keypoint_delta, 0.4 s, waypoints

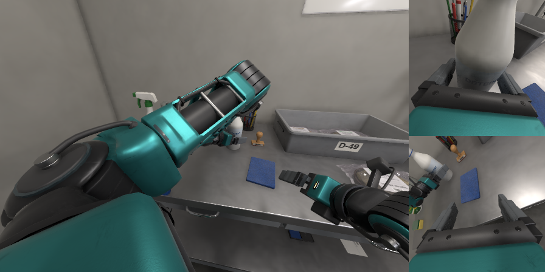R 261 309 260, 1 61 79, 85 41 -33, 94. L 155 355 609, 75 31 59, 62 0 -78, 93. Camera 416, 0 51 86, 100 0 0

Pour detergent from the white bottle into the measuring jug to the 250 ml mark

L500500500464500545536500455
